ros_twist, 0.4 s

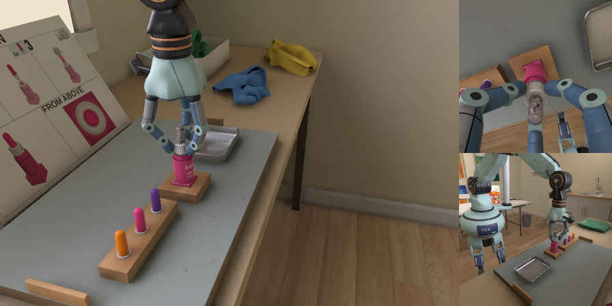R 554 216 119, -1 0 -100, -59 -81 1, 25, tips 0 -20 146, 18 11 147, -18 10 147. Base. Camera 185 643 417, 47 -73 -50, -85 -53 -2

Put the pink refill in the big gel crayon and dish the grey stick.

twist: {linear: {x: 0.000, y: 0.000, z: 0.001}, angular: {x: 0.01, y: 0.01, z: 1.91}}
gripper: {position: 0.008}
thumb: {thumb_x: 0.000, thumb_y: 0.019, thumb_z: -0.011}
index: {index_x: -0.033, index_y: -0.020, index_z: -0.019}
middle: {middle_x: 0.028, middle_y: -0.016, middle_z: -0.019}
cmd_vel: {linear: {x: 0.000, y: 0.000}, angular: {z: 0.000}}
